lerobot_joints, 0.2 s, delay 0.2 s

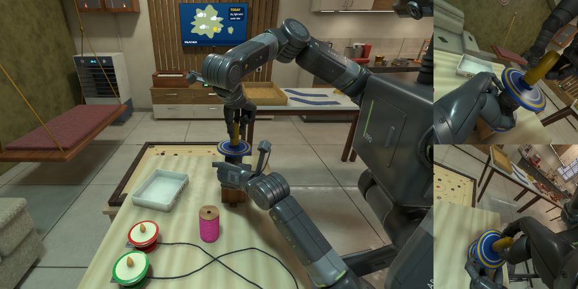R joints 123 -3 -117 67 -56 116 -9, 460 -41 250, 0 0 -100, -40 -92 1, 22, tips 14 27 125, 24 65 126, 6 64 126, -10 40 66, -21 39 59. L joints 26 23 -33 116 45 -47 68, 462 -34 136, -3 -93 -37, -100 3 0, 28, tips 16 -17 108, 16 -75 108, 6 -45 62, -10 -43 56, -22 -42 51. Torso joints 263. Base. Camera 422 575 537, 13 -87 -47, -99 -15 0
{"right_j1.pos": 123.1, "right_j2.pos": -3.2, "right_j3.pos": -117.3, "right_j4.pos": 66.7, "right_j5.pos": -56.3, "right_j6.pos": 115.5, "right_j7.pos": -8.8, "right_grip.pos": 23, "right_thumb_x.pos": 13.7, "right_thumb_y.pos": 27.4, "right_thumb_z.pos": 124.8, "right_index_x.pos": 23.9, "right_index_y.pos": 65.3, "right_index_z.pos": 126.1, "right_middle_x.pos": 6.0, "right_middle_y.pos": 64.4, "right_middle_z.pos": 125.8, "right_ring_x.pos": -9.7, "right_ring_y.pos": 40.0, "right_ring_z.pos": 66.0, "right_little_x.pos": -20.9, "right_little_y.pos": 38.7, "right_little_z.pos": 59.2, "left_j1.pos": 26.0, "left_j2.pos": 22.6, "left_j3.pos": -32.9, "left_j4.pos": 116.0, "left_j5.pos": 44.9, "left_j6.pos": -47.0, "left_j7.pos": 67.5, "left_grip.pos": 29, "left_thumb_x.pos": 16.2, "left_thumb_y.pos": -17.0, "left_thumb_z.pos": 107.9, "left_index_x.pos": 16.2, "left_index_y.pos": -75.4, "left_index_z.pos": 107.6, "left_middle_x.pos": 6.1, "left_middle_y.pos": -45.1, "left_middle_z.pos": 62.3, "left_ring_x.pos": -9.7, "left_ring_y.pos": -43.2, "left_ring_z.pos": 56.1, "left_little_x.pos": -21.7, "left_little_y.pos": -42.1, "left_little_z.pos": 50.9, "t1.pos": 263.0, "forward.pos": 0.0, "left.pos": 0.0, "turn_left.pos": 0.0}

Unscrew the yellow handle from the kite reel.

{"right_j1.pos": 127.7, "right_j2.pos": 2.4, "right_j3.pos": -114.3, "right_j4.pos": 86.5, "right_j5.pos": -73.9, "right_j6.pos": 104.1, "right_j7.pos": -34.7, "right_grip.pos": 5, "right_thumb_x.pos": 16.8, "right_thumb_y.pos": 42.8, "right_thumb_z.pos": 119.9, "right_index_x.pos": 22.6, "right_index_y.pos": 59.3, "right_index_z.pos": 123.0, "right_middle_x.pos": 6.0, "right_middle_y.pos": 59.3, "right_middle_z.pos": 122.6, "right_ring_x.pos": -9.7, "right_ring_y.pos": 40.0, "right_ring_z.pos": 61.3, "right_little_x.pos": -20.0, "right_little_y.pos": 39.1, "right_little_z.pos": 55.5, "left_j1.pos": 25.9, "left_j2.pos": 22.6, "left_j3.pos": -33.0, "left_j4.pos": 115.8, "left_j5.pos": 44.8, "left_j6.pos": -46.7, "left_j7.pos": 67.4, "left_grip.pos": 14, "left_thumb_x.pos": 18.0, "left_thumb_y.pos": -29.2, "left_thumb_z.pos": 104.8, "left_index_x.pos": 18.1, "left_index_y.pos": -62.7, "left_index_z.pos": 102.8, "left_middle_x.pos": 6.1, "left_middle_y.pos": -45.2, "left_middle_z.pos": 62.7, "left_ring_x.pos": -9.8, "left_ring_y.pos": -43.3, "left_ring_z.pos": 56.0, "left_little_x.pos": -21.4, "left_little_y.pos": -42.2, "left_little_z.pos": 50.7, "t1.pos": 264.4, "forward.pos": 0.0, "left.pos": 0.0, "turn_left.pos": 0.0}
